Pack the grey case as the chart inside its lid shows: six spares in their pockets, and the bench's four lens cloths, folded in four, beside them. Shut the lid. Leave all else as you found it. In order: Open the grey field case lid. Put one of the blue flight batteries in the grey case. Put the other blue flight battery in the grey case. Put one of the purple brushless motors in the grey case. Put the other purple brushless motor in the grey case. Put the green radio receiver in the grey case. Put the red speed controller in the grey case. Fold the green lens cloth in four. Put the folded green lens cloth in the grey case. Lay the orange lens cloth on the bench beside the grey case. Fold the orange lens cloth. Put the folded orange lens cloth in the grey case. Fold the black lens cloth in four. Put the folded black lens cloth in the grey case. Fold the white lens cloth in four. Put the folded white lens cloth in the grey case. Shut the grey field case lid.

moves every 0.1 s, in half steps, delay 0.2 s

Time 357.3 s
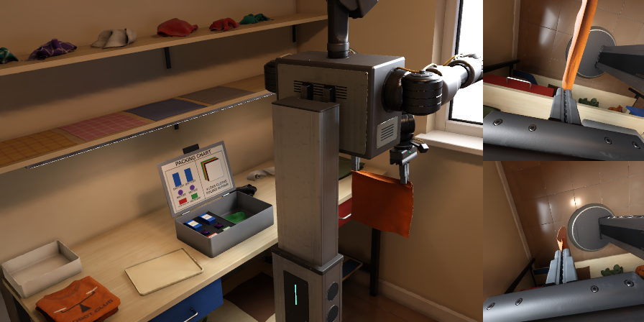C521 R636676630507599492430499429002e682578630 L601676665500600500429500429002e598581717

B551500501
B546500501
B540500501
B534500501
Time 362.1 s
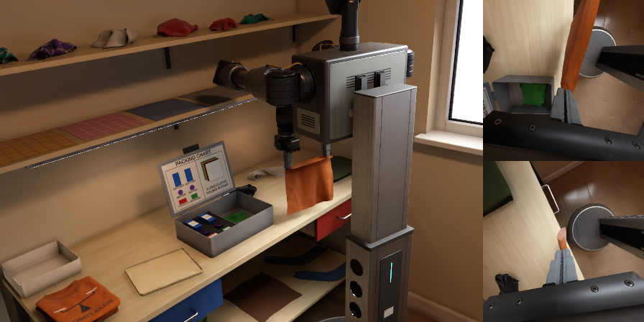C521 R577676705509599505553499415002e585578752 L534676678500600500552500415002e481581691

hold
hold
R527502509498492499500 L539502495498492499500
R556504517499486497500 L576504489496486498500
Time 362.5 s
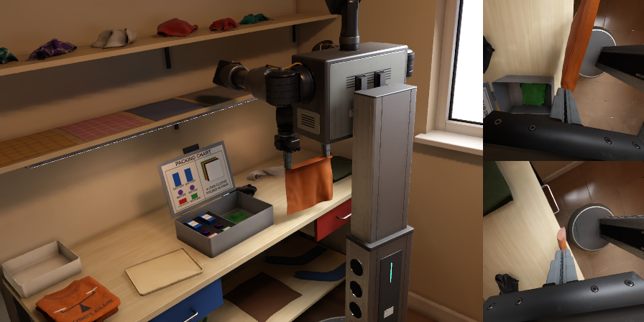C521 R577676705509599505552499415002e585578752 L534676678500600500552500415002e481581691

R569508523497482497500 L594506488496482498500
R565510521496482498500 L588508492496482498500
R549514517496484498500 L569514492497482497500
R532516511497484497500 L545518491497482497500
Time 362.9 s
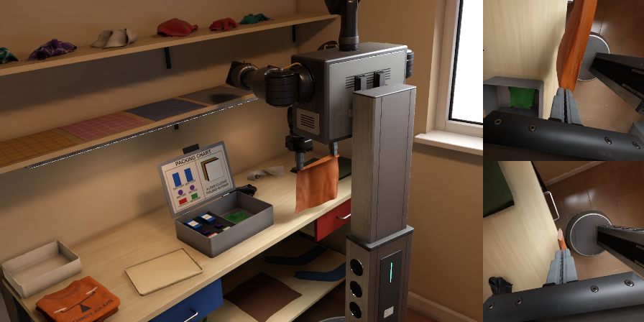C521 R587677708510599504561497421002e592580756 L548677677502600498561498420002e493583696

R514522504500488496500 L520524493497486497500
R502532501501492498500 L505532498
R500548500 L500548500
R502564501e510558496 L502562501
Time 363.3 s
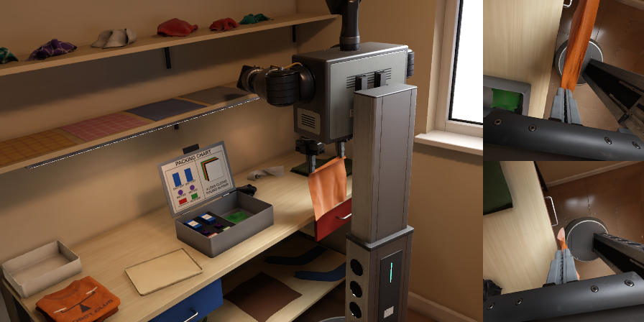C521 R593681710511599504568495427002e599584760 L557681676504600496569495428002e503588699

R502576501e515566496 L502576501
R500582500500500500500e518568494 L500582500
R498582499 L498582499500498500500
R498578499 L498578499e489578469
